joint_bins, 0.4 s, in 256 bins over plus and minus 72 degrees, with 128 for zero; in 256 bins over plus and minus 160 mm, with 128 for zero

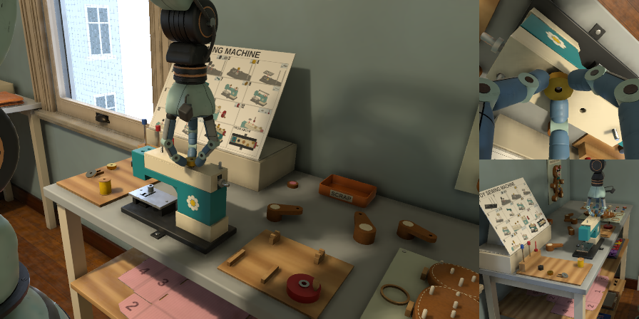R joints -5 8 123 -1 40 -92, 373 31 168, 1 0 -100, -13 99 0, 19, tips 0 -18 145, 15 9 145, -15 9 145. Torso joints 271. Base. Camera -125 -429 435, 76 53 -37, 58 -81 5

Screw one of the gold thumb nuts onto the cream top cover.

128 128 128 128 128 218 8 128 128 128 128 128 128 128 128 128 128 128 128 128
